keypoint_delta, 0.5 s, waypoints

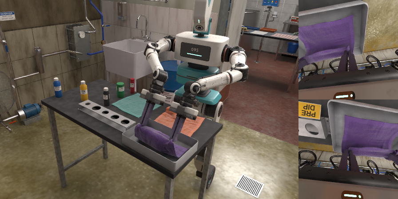R -9 668 1057, -31 87 -39, 78 0 -63, 6. L 136 679 942, -32 87 -39, 77 0 -64, 5. Base. Camera 791, 1 45 89, 100 -3 0

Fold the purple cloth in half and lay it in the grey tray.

R514520519501504509508505503 L513518516500503508507503502 B500500500
